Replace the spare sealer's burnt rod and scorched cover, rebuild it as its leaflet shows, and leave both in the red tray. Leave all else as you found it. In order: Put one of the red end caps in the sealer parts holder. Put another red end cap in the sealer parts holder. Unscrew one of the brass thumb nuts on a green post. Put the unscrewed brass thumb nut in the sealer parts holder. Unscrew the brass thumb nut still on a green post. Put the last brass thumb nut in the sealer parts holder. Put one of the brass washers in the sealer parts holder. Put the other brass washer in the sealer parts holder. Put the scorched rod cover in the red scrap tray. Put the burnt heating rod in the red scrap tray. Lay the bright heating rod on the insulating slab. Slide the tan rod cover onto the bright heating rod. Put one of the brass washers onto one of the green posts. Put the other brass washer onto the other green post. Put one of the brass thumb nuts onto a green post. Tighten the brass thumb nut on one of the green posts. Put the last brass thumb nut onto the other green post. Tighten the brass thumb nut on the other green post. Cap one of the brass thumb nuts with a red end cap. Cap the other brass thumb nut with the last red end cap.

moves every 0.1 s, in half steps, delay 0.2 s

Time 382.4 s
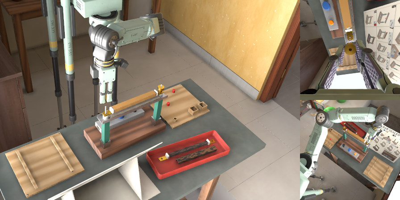C542 R480710488500600500541500409025e522677563

R504510502
R504512502
R504512502
R502510502
R500510500
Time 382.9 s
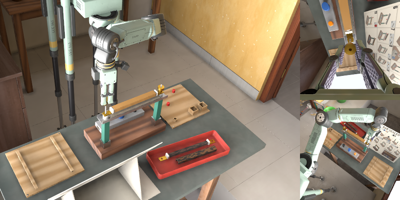C542 R481713488500600500541500409025e524678564

R500512500
R500512500
R500510500
R500510500
R500512500
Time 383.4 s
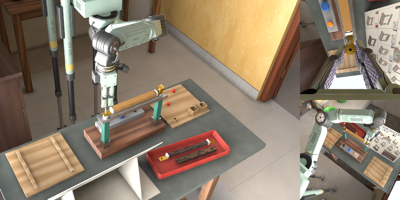C542 R481716489500600500541500409025e525679564

R500512500
R500512500
R500512500
R500512500
R500510500
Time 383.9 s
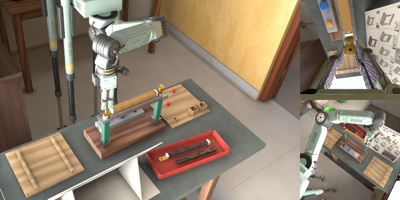C542 R481719489500600500541500409025e526680564

R500510500
R500512500
R500512500
R500510500
R500510500
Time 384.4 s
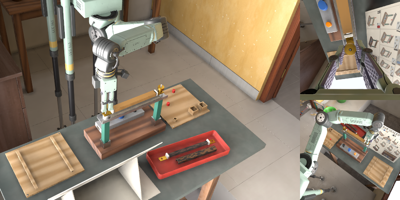C542 R481722489500600500541500409025e527681564

hold
R500500500
R500498500
hold
hold
